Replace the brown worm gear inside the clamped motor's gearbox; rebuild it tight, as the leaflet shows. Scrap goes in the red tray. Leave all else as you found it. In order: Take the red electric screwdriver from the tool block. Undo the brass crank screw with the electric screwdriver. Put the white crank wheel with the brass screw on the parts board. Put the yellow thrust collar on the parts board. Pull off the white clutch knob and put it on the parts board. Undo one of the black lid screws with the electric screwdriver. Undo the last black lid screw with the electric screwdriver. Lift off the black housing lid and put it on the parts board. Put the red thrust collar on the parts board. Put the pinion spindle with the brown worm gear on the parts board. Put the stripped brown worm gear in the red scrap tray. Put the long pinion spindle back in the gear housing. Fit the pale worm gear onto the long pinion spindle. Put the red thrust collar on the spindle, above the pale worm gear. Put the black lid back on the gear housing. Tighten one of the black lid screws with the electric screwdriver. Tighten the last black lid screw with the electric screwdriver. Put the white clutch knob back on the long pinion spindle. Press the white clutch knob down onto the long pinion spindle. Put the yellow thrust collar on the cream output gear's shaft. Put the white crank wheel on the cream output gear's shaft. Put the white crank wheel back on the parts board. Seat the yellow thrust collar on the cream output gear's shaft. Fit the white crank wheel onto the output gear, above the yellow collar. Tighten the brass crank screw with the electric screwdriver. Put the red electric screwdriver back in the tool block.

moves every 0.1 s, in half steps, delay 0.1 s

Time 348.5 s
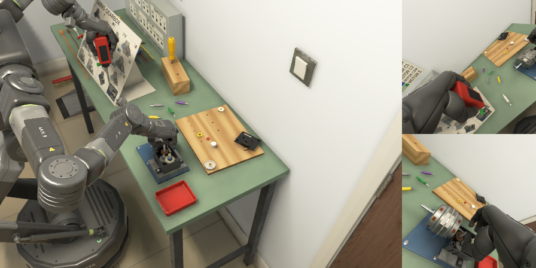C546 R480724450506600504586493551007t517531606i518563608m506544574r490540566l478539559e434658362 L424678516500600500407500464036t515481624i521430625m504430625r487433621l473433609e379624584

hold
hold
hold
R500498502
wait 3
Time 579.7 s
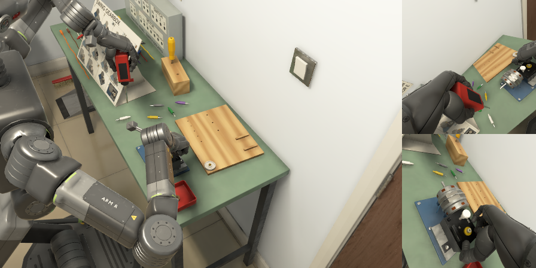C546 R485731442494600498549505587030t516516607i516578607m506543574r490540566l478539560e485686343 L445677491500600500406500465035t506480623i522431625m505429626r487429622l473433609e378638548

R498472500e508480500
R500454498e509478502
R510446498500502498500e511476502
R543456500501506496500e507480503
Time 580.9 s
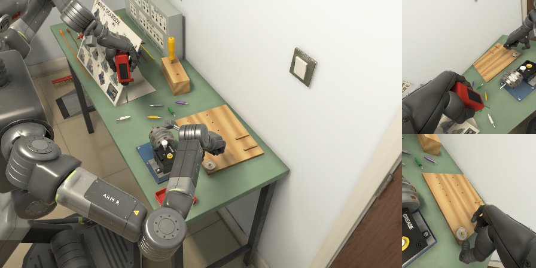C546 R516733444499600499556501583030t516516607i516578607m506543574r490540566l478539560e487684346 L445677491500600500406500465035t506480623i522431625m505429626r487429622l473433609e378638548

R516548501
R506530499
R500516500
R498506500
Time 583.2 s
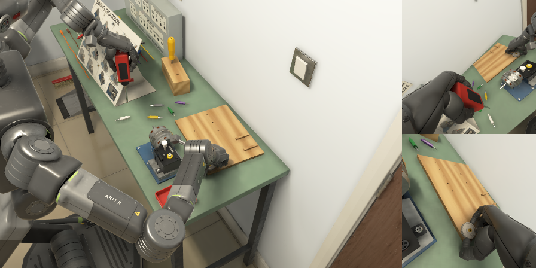C546 R519747444500600500556500583022t517521606i517572608m506543574r490540566l478539560e486689348 L445677491500600500406500465035t505480623i522431625m505429626r487429622l473433609e378638548

Rt500499500i500498499
Rt500504499i501495498m500500497r500500497l501500498
Rt501509497i502492496
Rt501510497m500500497r500500497l501501497
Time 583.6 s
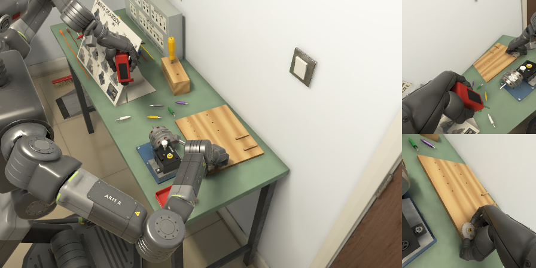C546 R519747444500600500556500583021t516521606i517570607m506543574r490540566l478539559e486689348 L445677491500600500406500465035t505480623i522431625m505429626r487429622l473433609e378638548

Rt501512497i501489497m500500497r500500497l501500497
R498498500m500500497r500500497
Rm500500497r500500497l500500498
Ri502489496m500500497r500500497l500500498
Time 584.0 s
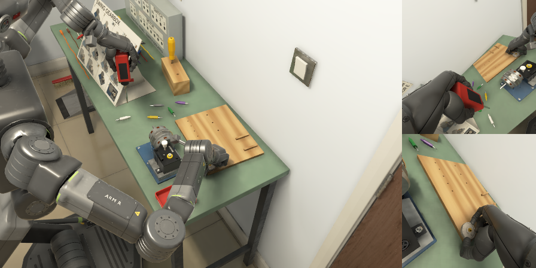C546 R519747444500600500556500583019t517523606i517569608m506544569r490540561l479539556e486689348 L445677491500600500406500465035t505480623i522431625m505429626r487429622l473433609e378638548

Ri502489495m500500497l500500498
Rm500500497r500501497l500501498
R498492498
R498488498m500501497l500501498
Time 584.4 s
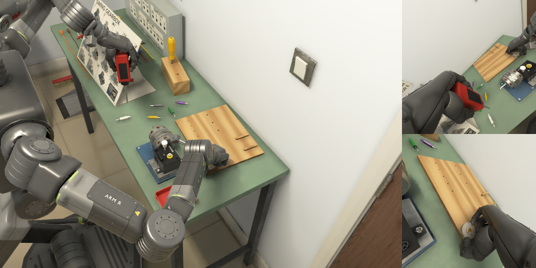C546 R519747444500600500556500583019t517523607i517569608m506544566r491540559l479540553e486689348 L445677491500600500406500465035t505480623i522431625m505429626r487429622l473433609e378638548

R500482500
R498480500r499501499l500501499
R496476499
R489472498
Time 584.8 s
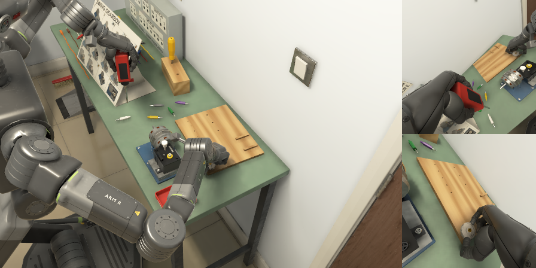C546 R519744444500600500556500583019t517523607i517569608m506545563r490541557l478541551e486688348 L445677491500600500406500465035t505480623i522431625m505429626r487429622l473433609e378638548

R481460497r500502499
R471446497500498500500
R462428495 Lt509462487m500512496
R450418493500494500500
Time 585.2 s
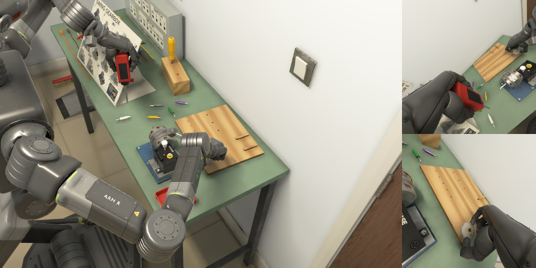C546 R516737444500600500556500583019t517523607i517569608m506545563r490543556l478542551e486686346 L445677491500600500406500465035t505480623i522431625m505429626r487429622l473433609e378638548

R433420490500490500500
R418434487500486500500
R410462486500484500500e496480476
R414490488500482502500
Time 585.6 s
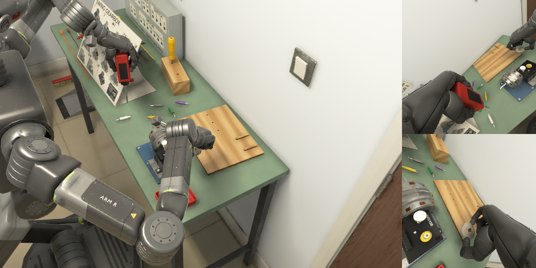C546 R504723442501600500551499586019t517523607i517569608m506545563r490543556l478542551e486681342 L445677491500600500406500465035t505480623i522431625m505429626r487429622l473433609e378638548

R437516491498484502500
R464530494498488502500
R486530499
R496520499
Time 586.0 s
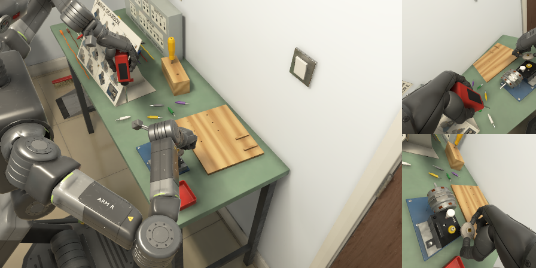C546 R492724440500600500542500591019t517523607i517569608m506545563r490543556l478542551e485681339 L445677491500600500406500465035t505480623i522431625m505429626r487429622l473433609e378638548

hold
hold
R498498500
hold
hold
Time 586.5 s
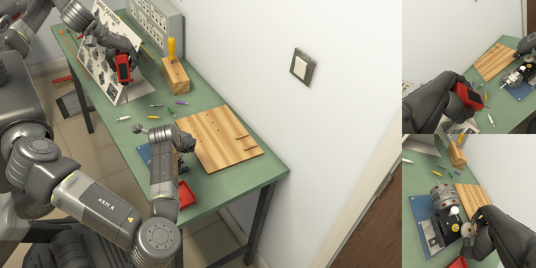C546 R491727440500600500541500591019t517523607i517569608m506545563r490543556l478542551e484682339 L445677491500600500406500465035t505480623i522431625m505429626r487429622l473433609e378638548

R496500501499500496500
R490500502500500492500
R484500503500500488500
R483498505498500488500
R485498505497500486500
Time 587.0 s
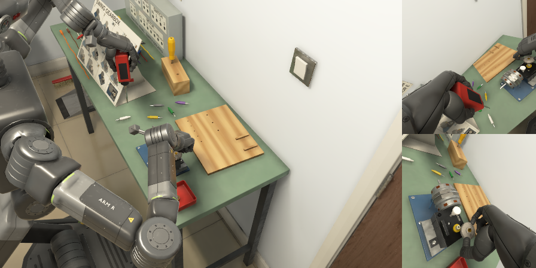C546 R490727440504600500541499591019t517523607i517569608m506545563r490543556l478542551e484683339 L445677491500600500406500465035t505480623i522431625m505429626r487429622l473433609e378638548

R487498505497500486500
R485500505498500488500
R483500505498500488500
R485500505498500488500
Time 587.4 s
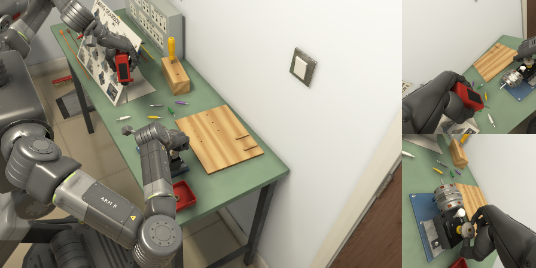C546 R488727441513599498541497591019t517523607i517569608m506545563r490543556l478542551e485684342 L445677491500600500406500465035t505480623i522431625m505429626r487429622l473433609e378638548

R487498505498500488500
R487498505498500488500
R490500502499500492500
R494502499
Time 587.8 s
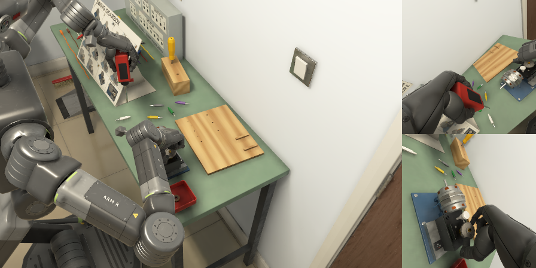C546 R486727442521598497541495591019t517523607i517569608m506545563r490543556l478542551e486687345 L445677491500600500406500465035t505480623i522431625m505429626r487429622l473433609e378638548

R498502498
hold
hold
hold
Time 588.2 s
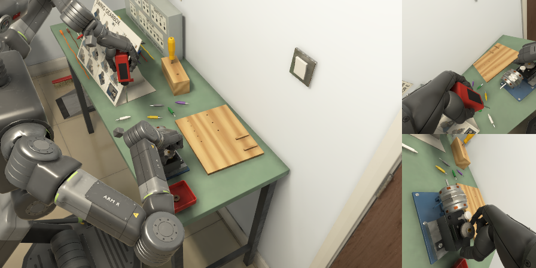C546 R485728442522597496541494591019t517523607i517569608m506545563r490543556l478542551e485687345 L445677491500600500406500465035t505480623i522431625m505429626r487429622l473433609e378638548

R498500500
hold
R500500500
hold
R502498500500500502500
